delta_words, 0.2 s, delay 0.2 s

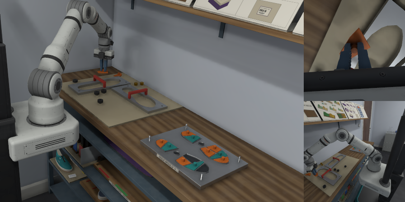R -231 685 1939, 0 100 0, 96 0 -27, 11. Base. Camera 763, 4 41 91, 100 -9 0

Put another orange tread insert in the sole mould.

R right 54 up 29 near 98 cw 9 close 11 B500500500
